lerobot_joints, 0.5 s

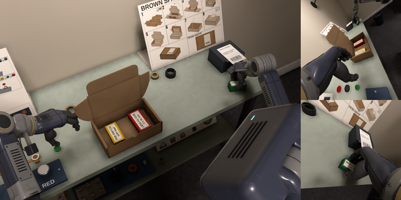R joints 60 51 -41 80 31 -81 7, 547 -482 835, 0 0 -100, 94 -35 0, 31, tips 16 22 124, 22 68 125, 4 68 125, -12 68 122, -28 65 110. L joints 41 73 -42 58 94 -99 -62, 570 241 952, 5 -20 -98, -22 95 -21, 62, tips 15 -8 124, 21 -85 125, 4 -85 125, -12 -86 122, -28 -88 109. Torso joints 467. Base. Camera -47 258 1758, 57 -31 -76, -50 -87 -2
{"right_j1.pos": 60.4, "right_j2.pos": 51.1, "right_j3.pos": -41.5, "right_j4.pos": 80.4, "right_j5.pos": 30.8, "right_j6.pos": -81.2, "right_j7.pos": 7.2, "right_grip.pos": 32, "right_thumb_x.pos": 15.8, "right_thumb_y.pos": 22.3, "right_thumb_z.pos": 124.0, "right_index_x.pos": 21.5, "right_index_y.pos": 68.4, "right_index_z.pos": 125.4, "right_middle_x.pos": 4.3, "right_middle_y.pos": 68.3, "right_middle_z.pos": 125.2, "right_ring_x.pos": -12.3, "right_ring_y.pos": 67.7, "right_ring_z.pos": 122.1, "right_little_x.pos": -27.6, "right_little_y.pos": 65.1, "right_little_z.pos": 109.6, "left_j1.pos": 40.8, "left_j2.pos": 72.9, "left_j3.pos": -42.2, "left_j4.pos": 58.4, "left_j5.pos": 94.3, "left_j6.pos": -98.7, "left_j7.pos": -62.3, "left_grip.pos": 65, "left_thumb_x.pos": 15.2, "left_thumb_y.pos": -8.0, "left_thumb_z.pos": 124.1, "left_index_x.pos": 20.7, "left_index_y.pos": -85.1, "left_index_z.pos": 125.2, "left_middle_x.pos": 3.9, "left_middle_y.pos": -85.4, "left_middle_z.pos": 125.1, "left_ring_x.pos": -12.2, "left_ring_y.pos": -85.8, "left_ring_z.pos": 121.7, "left_little_x.pos": -27.8, "left_little_y.pos": -88.4, "left_little_z.pos": 109.5, "t1.pos": 467.3, "forward.pos": 0.0, "left.pos": 0.0, "turn_left.pos": 0.0}

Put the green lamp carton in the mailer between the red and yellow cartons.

{"right_j1.pos": 59.4, "right_j2.pos": 58.3, "right_j3.pos": -39.8, "right_j4.pos": 81.1, "right_j5.pos": 35.1, "right_j6.pos": -87.6, "right_j7.pos": 8.5, "right_grip.pos": 17, "right_thumb_x.pos": 15.8, "right_thumb_y.pos": 36.1, "right_thumb_z.pos": 121.1, "right_index_x.pos": 21.2, "right_index_y.pos": 59.7, "right_index_z.pos": 123.5, "right_middle_x.pos": 4.6, "right_middle_y.pos": 63.7, "right_middle_z.pos": 124.1, "right_ring_x.pos": -12.7, "right_ring_y.pos": 65.6, "right_ring_z.pos": 121.0, "right_little_x.pos": -27.7, "right_little_y.pos": 64.6, "right_little_z.pos": 109.6, "left_j1.pos": 40.7, "left_j2.pos": 73.0, "left_j3.pos": -42.2, "left_j4.pos": 58.4, "left_j5.pos": 94.3, "left_j6.pos": -98.8, "left_j7.pos": -62.2, "left_grip.pos": 65, "left_thumb_x.pos": 15.2, "left_thumb_y.pos": -7.7, "left_thumb_z.pos": 124.1, "left_index_x.pos": 20.6, "left_index_y.pos": -84.5, "left_index_z.pos": 125.2, "left_middle_x.pos": 3.5, "left_middle_y.pos": -85.7, "left_middle_z.pos": 125.5, "left_ring_x.pos": -12.2, "left_ring_y.pos": -85.6, "left_ring_z.pos": 121.7, "left_little_x.pos": -27.7, "left_little_y.pos": -88.5, "left_little_z.pos": 109.7, "t1.pos": 466.6, "forward.pos": 0.0, "left.pos": 0.0, "turn_left.pos": 0.0}
